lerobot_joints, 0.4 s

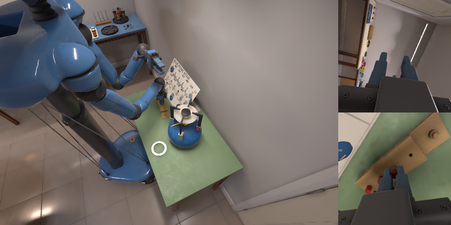R joints -39 18 73 0 -91 78, 441 75 59, 0 0 -100, -63 -77 0, 11. L joints -17 9 134 71 -74 62, 406 -97 533, 13 -99 2, 12 4 99, 29. Torso joints 705. Base. Camera 196 -726 1046, 21 56 -80, 91 -40 -4
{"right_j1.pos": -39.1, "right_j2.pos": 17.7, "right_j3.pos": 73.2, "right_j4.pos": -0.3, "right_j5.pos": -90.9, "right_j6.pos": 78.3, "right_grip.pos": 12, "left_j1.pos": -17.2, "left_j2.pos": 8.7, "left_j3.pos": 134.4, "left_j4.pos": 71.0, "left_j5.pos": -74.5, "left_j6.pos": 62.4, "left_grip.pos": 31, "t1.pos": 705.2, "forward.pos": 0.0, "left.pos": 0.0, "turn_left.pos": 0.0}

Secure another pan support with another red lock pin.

{"right_j1.pos": -37.4, "right_j2.pos": 11.7, "right_j3.pos": 91.0, "right_j4.pos": -0.3, "right_j5.pos": -102.8, "right_j6.pos": 76.6, "right_grip.pos": 0, "left_j1.pos": -17.3, "left_j2.pos": 8.7, "left_j3.pos": 134.4, "left_j4.pos": 70.8, "left_j5.pos": -74.4, "left_j6.pos": 62.5, "left_grip.pos": 31, "t1.pos": 705.2, "forward.pos": 0.0, "left.pos": 0.0, "turn_left.pos": 0.0}
